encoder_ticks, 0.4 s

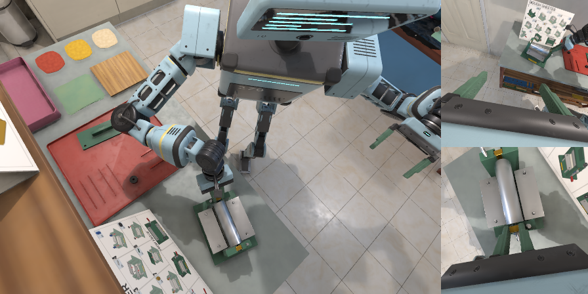R joints 85 40 -65 121 -125 86 43, 490 -124 137, 37 21 -91, 48 -88 -1, 19. L joints 22 60 50 134 -76 90 -6, 367 368 352, 58 -52 -62, -67 -75 1, 110. Torso joints 413. Base. Camera 664 -170 947, -41 4 -91, -10 99 9
3012,2506,1311,3426,621,3032,2535,19,2293,2734,2612,3573,1184,3076,1985,110,413,0,0,2048

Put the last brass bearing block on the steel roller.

3011,2508,1312,3427,621,3031,2534,34,2293,2734,2612,3573,1184,3076,1985,110,413,0,0,2048
